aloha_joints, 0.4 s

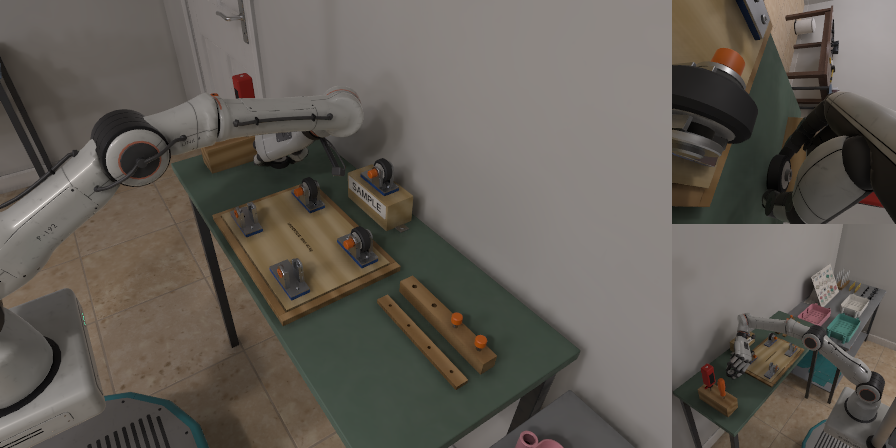R joints -3 56 47 9 123 145, 723 248 52, 26 66 -71, -93 38 1, 25, tips 21 35 176, 22 99 178, 9 62 91, -14 58 82, -30 58 74. Torso joints 356. Base. Camera 321 -718 665, 39 68 -62, 85 -52 -3
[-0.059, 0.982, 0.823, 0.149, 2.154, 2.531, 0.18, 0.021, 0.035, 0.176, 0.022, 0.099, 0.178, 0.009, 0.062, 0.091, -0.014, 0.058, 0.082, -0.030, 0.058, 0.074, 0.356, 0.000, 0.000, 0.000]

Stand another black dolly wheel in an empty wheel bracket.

[-0.062, 0.958, 0.839, 0.110, 2.168, 2.506, 0.08, 0.023, 0.058, 0.170, 0.025, 0.076, 0.172, 0.009, 0.064, 0.089, -0.014, 0.061, 0.079, -0.031, 0.060, 0.072, 0.357, 0.000, 0.000, 0.000]
